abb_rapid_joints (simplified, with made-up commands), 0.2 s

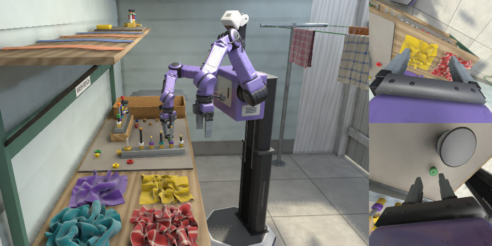R joints 97 44 67 116 65 83 110, 424 -130 81, -1 4 -100, -89 -45 0, 40. L joints 157 -14 -42 112 49 -73 -31, 404 426 291, 0 0 -100, 0 100 0, 94. Torso joints 813. Base. Camera 823 1552 749, -27 -90 -33, -96 28 0
T_ROB_R: MoveAbsJ [97.5,44.2,66.9,116.0,64.6,82.8,109.9], v10, fine, tool0;
T_ROB_R: g_MoveTo 39.8;
T_ROB_L: MoveAbsJ [157.3,-14.2,-41.7,112.3,49.1,-73.0,-31.0], v10, fine, tool0;
T_ROB_L: g_MoveTo 94.0;
Set_torso [812.9];
Set_base [0.0,0.0,0.0];

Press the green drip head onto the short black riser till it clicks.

T_ROB_R: MoveAbsJ [97.2,43.7,65.1,117.1,62.2,82.7,110.3], v80, fine, tool0;
T_ROB_L: MoveAbsJ [157.2,-14.1,-41.7,112.3,49.1,-73.0,-31.0], v10, fine, tool0;
